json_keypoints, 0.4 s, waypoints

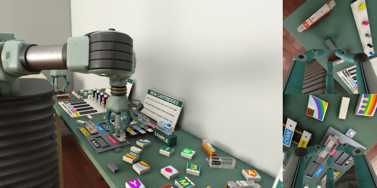R 408 -280 42, 1 -1 -100, -100 0 -1, 28, tips 0 -21 147, 19 12 146, -18 12 146. L 348 414 49, 0 -9 -100, 100 0 0, 32, tips 0 24 146, 21 -12 146, -21 -12 146. Base. Camera 64 -918 390, 55 79 -26, 83 -56 5
{"right": {"points": [406.3, -278.4, 162.5, 431.4, -279.5, 42.8, 383.8, -279.7, 42.2], "thumb": [0.0, -21.4, 146.6], "index": [18.6, 12.1, 145.7], "middle": [-18.3, 11.9, 145.7]}, "left": {"points": [348.4, 425.1, 168.2, 374.1, 414.1, 48.6, 322.0, 414.2, 48.7], "thumb": [0.0, 24.0, 146.1], "index": [21.1, -12.2, 146.4], "middle": [-20.6, -12.1, 146.5]}, "base": [0.0, 0.0, 0.000]}

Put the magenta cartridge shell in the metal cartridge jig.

{"right": {"points": [406.1, -278.3, 157.4, 423.4, -279.4, 37.6, 391.9, -279.6, 37.2], "thumb": [0.0, -15.4, 144.6], "index": [15.6, 8.1, 144.8], "middle": [-14.8, 8.6, 144.7]}, "left": {"points": [348.2, 425.2, 168.2, 374.2, 414.2, 48.6, 321.5, 414.2, 48.8], "thumb": [0.0, 24.1, 146.1], "index": [21.4, -12.3, 146.6], "middle": [-20.8, -12.4, 146.6]}, "base": [-0.2, -0.1, 0.000]}
